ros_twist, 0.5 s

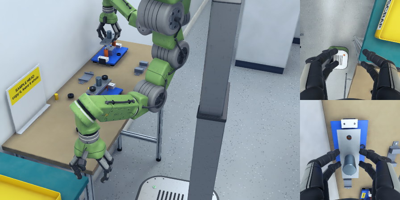R 486 -445 997, 0 0 -100, -99 10 0, 45, tips 19 -31 146, 18 29 146, -18 30 146, -18 -31 146. L 223 504 986, 0 0 -100, 100 6 0, 60, tips 18 38 147, 18 -38 147, -18 -38 147, -18 38 147. Base. Camera -123 1251 1836, 18 -80 -57, -97 -23 2

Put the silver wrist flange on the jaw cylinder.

right_twist: {linear: {x: -0.001, y: 0.001, z: -0.036}, angular: {x: 0.00, y: 0.01, z: -0.02}}
right_gripper: {position: 0.029}
right_thumb: {thumb_x: 0.000, thumb_y: 0.000, thumb_z: 0.000}
right_index: {index_x: 0.000, index_y: 0.000, index_z: 0.000}
right_middle: {middle_x: 0.000, middle_y: 0.000, middle_z: 0.000}
right_ring: {ring_x: 0.000, ring_y: 0.000, ring_z: 0.000}
left_twist: {linear: {x: 0.000, y: 0.000, z: 0.000}, angular: {x: 0.00, y: 0.00, z: 0.00}}
left_gripper: {position: 0.060}
left_thumb: {thumb_x: 0.000, thumb_y: 0.000, thumb_z: 0.000}
left_index: {index_x: 0.000, index_y: 0.000, index_z: 0.000}
left_middle: {middle_x: 0.000, middle_y: 0.000, middle_z: 0.000}
left_ring: {ring_x: 0.000, ring_y: 0.000, ring_z: 0.000}
cmd_vel: {linear: {x: 0.000, y: 0.000}, angular: {z: 0.000}}
